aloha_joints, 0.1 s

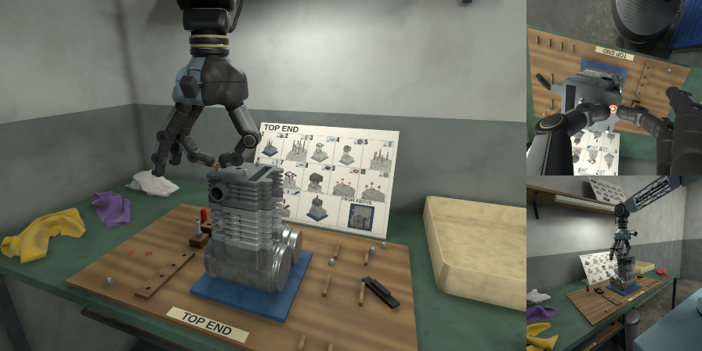R joints 73 39 86 112 -41 70 -78, 598 -97 280, 0 1 -100, -28 96 1, 8, tips 0 -18 158, 30 95 176, 0 13 160, -30 95 176. Torso joints 455. Base. Camera 204 -407 442, 82 45 -35, 48 -88 -1
[1.274, 0.674, 1.500, 1.963, -0.711, 1.217, -1.362, 0.05, 0.000, -0.018, 0.158, 0.030, 0.095, 0.176, 0.000, 0.013, 0.160, -0.030, 0.095, 0.176, 0.455, 0.000, 0.000, 0.000]

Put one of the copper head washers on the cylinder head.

[1.270, 0.678, 1.492, 1.968, -0.717, 1.209, -1.359, 0.00, 0.000, -0.013, 0.155, 0.030, 0.095, 0.177, 0.000, 0.006, 0.156, -0.030, 0.095, 0.176, 0.455, 0.000, 0.000, 0.000]
